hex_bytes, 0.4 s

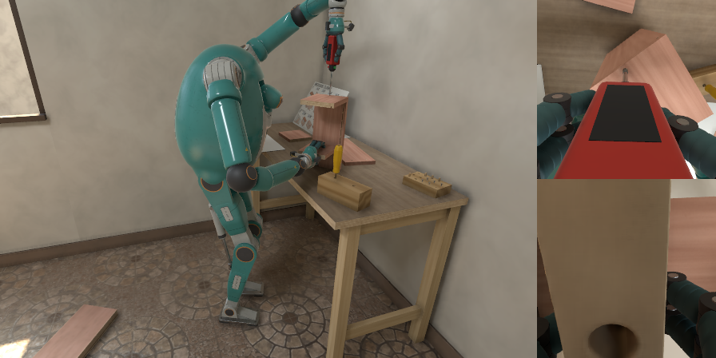R 225 461 1341, 52 0 86, -1 -100 0, 11, tips 0 -15 144, 12 13 146, -12 13 146. L 260 98 1406, -1 100 -3, 34 -3 -94, 34, tips 0 25 144, 12 -27 145, -12 -27 145. Base. Camera 1325, 0 41 91, 100 -1 0

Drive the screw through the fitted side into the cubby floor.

800800800800800800FFF8008008008008008008008008007FE7F8815800800800D80800800800800800800800800800800800800
